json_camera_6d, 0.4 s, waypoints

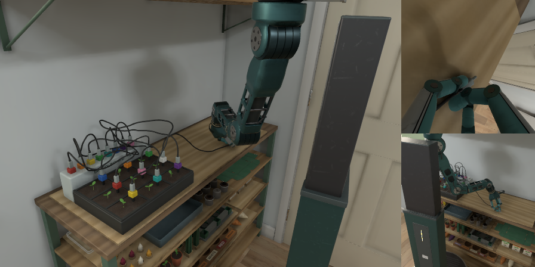R 153 42 1394, 53 58 62, 82 -18 -54, 15, tips 0 -9 152, -18 -10 118, -15 9 152. Base. Camera 1476, 3 -91 -41
{"arm": {"position": [0.153, 0.042, 1.394], "rotation": [0.201, -0.797, 0.569, 0.822, -0.179, -0.540], "gripper": 0.015, "thumb": [0.000, -0.009, 0.152], "index": [-0.018, -0.010, 0.118], "middle": [-0.015, 0.009, 0.152]}, "base": [0.000, 0.000, 0.000]}

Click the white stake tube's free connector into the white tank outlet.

{"arm": {"position": [0.153, 0.043, 1.394], "rotation": [0.201, -0.796, 0.571, 0.822, -0.180, -0.540], "gripper": 0.001, "thumb": [0.000, 0.004, 0.146], "index": [-0.019, -0.011, 0.102], "middle": [0.001, -0.001, 0.142]}, "base": [0.000, 0.000, 0.000]}
